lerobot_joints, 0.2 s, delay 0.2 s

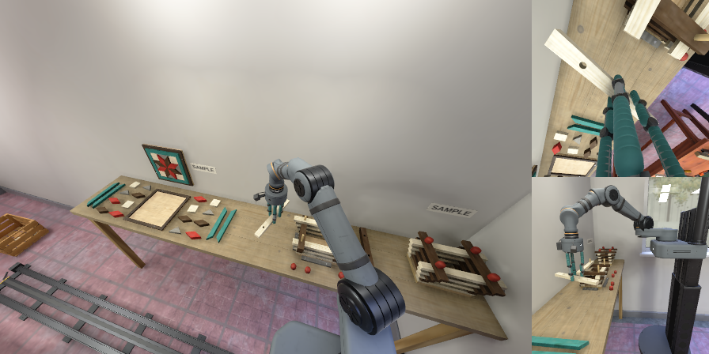R joints -2 -37 54 70 -18 65 42, 579 303 142, 0 0 -100, -35 -94 -1, 40. Torso joints 874. Base. Camera 22 193 868, 74 21 -64, 27 -96 0
{"j1.pos": -2.0, "j2.pos": -37.4, "j3.pos": 54.3, "j4.pos": 70.1, "j5.pos": -17.6, "j6.pos": 64.7, "j7.pos": 42.0, "grip.pos": 32, "t1.pos": 873.9, "forward.pos": 0.0, "left.pos": 0.0, "turn_left.pos": 0.0}

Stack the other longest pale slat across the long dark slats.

{"j1.pos": 11.6, "j2.pos": -49.1, "j3.pos": 37.0, "j4.pos": 91.2, "j5.pos": -16.1, "j6.pos": 60.4, "j7.pos": 67.3, "grip.pos": 24, "t1.pos": 872.9, "forward.pos": 0.0, "left.pos": -0.2, "turn_left.pos": 0.0}
